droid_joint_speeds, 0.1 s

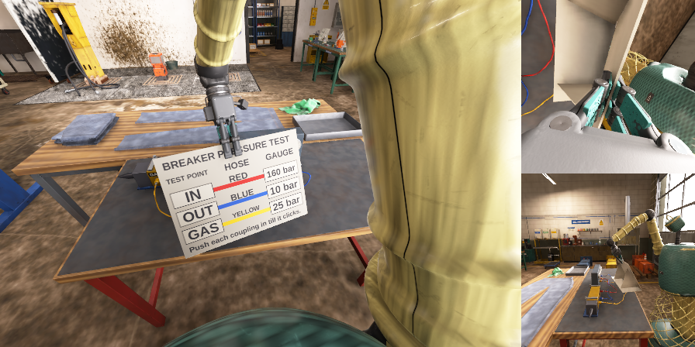R joints 158 -10 6 104 8 -83 91, 591 -107 308, -49 -4 -87, -87 -4 49, 3. Torso joints 562. Base. Head -20 41. Camera 130 -30 617, 71 -26 -65, -34 -94 0

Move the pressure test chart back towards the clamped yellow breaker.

[-0.09, 0.02, 0.37, -0.21, 0.13, -0.01, 0.60, 1.00, -0.010, 0.000, 0.000, 0.00, 0.00, 0.00]
